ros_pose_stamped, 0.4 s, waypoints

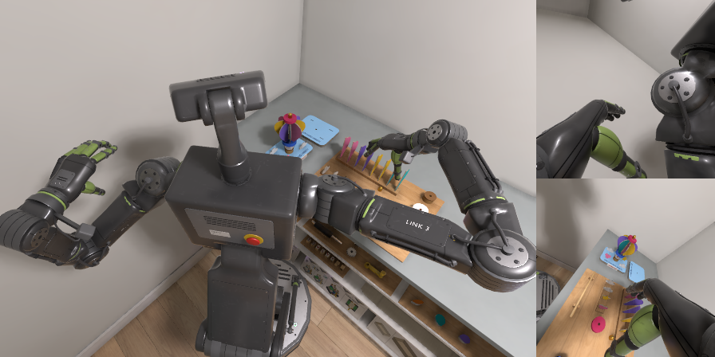R 264 -379 232, 2 0 -100, 70 71 1, 96, tips 15 -12 123, 21 106 124, 4 106 125, -13 107 122, -28 104 102. L 9 343 374, 69 14 -71, -73 17 -66, 96, tips 15 12 123, 21 -106 124, 4 -106 125, -13 -107 122, -28 -104 102. Base. Camera -337 -160 879, 60 15 -79, 19 -98 -4
right_pose: {position: {x: 0.2644, y: -0.3790, z: 0.2320}, orientation: {x: 0.381, y: 0.925, z: 0.001, w: 0.009}}
right_gripper: {position: 0.0960}
right_thumb: {thumb_x: 0.0150, thumb_y: -0.0121, thumb_z: 0.1231}
right_index: {index_x: 0.0211, index_y: 0.1057, index_z: 0.1242}
right_middle: {middle_x: 0.0040, middle_y: 0.1064, middle_z: 0.1253}
right_ring: {ring_x: -0.0125, ring_y: 0.1067, ring_z: 0.1216}
right_little: {little_x: -0.0281, little_y: 0.1044, little_z: 0.1022}
left_pose: {position: {x: 0.0087, y: 0.3431, z: 0.3735}, orientation: {x: -0.615, y: 0.692, z: -0.189, w: 0.328}}
left_gripper: {position: 0.0960}
left_thumb: {thumb_x: 0.0150, thumb_y: 0.0120, thumb_z: 0.1231}
left_index: {index_x: 0.0211, index_y: -0.1057, index_z: 0.1242}
left_middle: {middle_x: 0.0040, middle_y: -0.1062, middle_z: 0.1253}
left_ring: {ring_x: -0.0125, ring_y: -0.1069, ring_z: 0.1215}
left_little: {little_x: -0.0281, little_y: -0.1044, little_z: 0.1022}
base: {forward: 0.0000, left: 0.0000, turn_left: 0.000}

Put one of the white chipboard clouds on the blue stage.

right_pose: {position: {x: 0.2653, y: -0.3782, z: 0.2320}, orientation: {x: 0.378, y: 0.926, z: 0.002, w: 0.011}}
right_thumb: {thumb_x: 0.0149, thumb_y: -0.0120, thumb_z: 0.1231}
right_index: {index_x: 0.0211, index_y: 0.1056, index_z: 0.1243}
right_middle: {middle_x: 0.0039, middle_y: 0.1063, middle_z: 0.1253}
right_ring: {ring_x: -0.0126, ring_y: 0.1067, ring_z: 0.1216}
right_little: {little_x: -0.0282, little_y: 0.1043, little_z: 0.1022}
left_pose: {position: {x: 0.0098, y: 0.3440, z: 0.3732}, orientation: {x: -0.613, y: 0.695, z: -0.185, w: 0.326}}
base: {forward: 0.0505, left: 0.0601, turn_left: 0.140}
